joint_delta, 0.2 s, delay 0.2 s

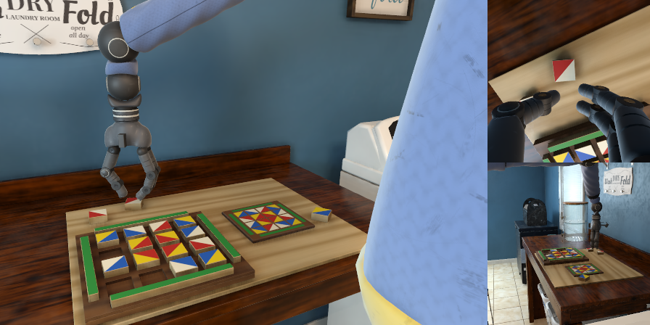R joints 96 11 -124 71 -60 17 -75, 908 -33 973, -1 1 -100, -67 -74 0, 27, tips 0 -26 177, 15 25 178, -15 24 178. Torso joints 883. Base. Camera 76 325 1310, 72 -63 -29, -66 -75 1

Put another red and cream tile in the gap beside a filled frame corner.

R499488471448518533394501t500500500i500500500m500500500 B500500500
